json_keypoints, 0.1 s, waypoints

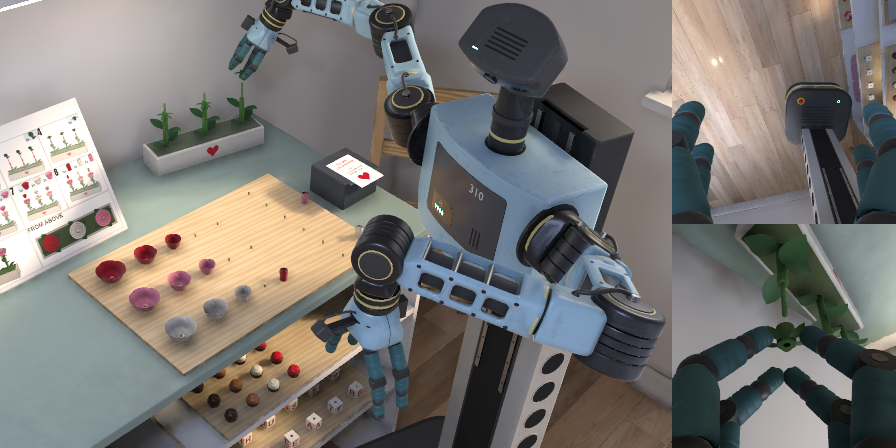R 159 -823 1010, 45 -22 -87, 49 87 4, 18, tips 19 -15 131, 19 19 131, -19 7 131, -19 -7 131. L 447 233 1110, 0 0 -100, 0 -100 0, 112, tips 19 66 131, 19 -66 131, -19 -66 131, -19 66 131. Base. Camera 960 917 2012, -43 -67 -61, -87 49 8
{"right": {"points": [105.2, -797.4, 1114.0, 150.1, -840.0, 1009.4, 168.8, -806.8, 1010.9], "thumb": [18.5, -15.2, 131.2], "index": [18.6, 19.2, 131.2], "middle": [-18.6, 7.0, 131.2], "ring": [-18.6, -7.4, 130.9]}, "left": {"points": [447.4, 233.0, 1230.1, 447.1, 167.2, 1110.1, 447.1, 298.9, 1110.2], "thumb": [18.6, 66.1, 131.0], "index": [18.6, -66.1, 131.0], "middle": [-18.6, -66.1, 131.0], "ring": [-18.6, 66.1, 131.0]}, "base": [0.0, 0.0, 0.000]}

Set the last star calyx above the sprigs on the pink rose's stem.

{"right": {"points": [105.4, -797.4, 1108.1, 153.6, -833.9, 1003.7, 165.4, -813.0, 1004.6], "thumb": [18.5, -13.6, 130.7], "index": [18.6, 16.7, 130.4], "middle": [-18.6, 6.2, 130.5], "ring": [-18.6, -6.8, 130.2]}, "left": {"points": [447.2, 232.9, 1230.3, 447.0, 167.0, 1110.3, 447.0, 298.7, 1110.2]}, "base": [-0.1, -0.1, 0.000]}
